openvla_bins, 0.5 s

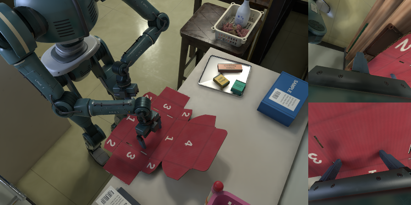R -11 148 1122, 15 64 76, 56 -69 46, 110. L -119 20 1254, 16 83 53, 94 3 -33, 0. Base. Camera 1734, -4 -58 -81

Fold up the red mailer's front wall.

128 128 128 128 128 128 254 144 122 97 118 142 118 0 128 128 128
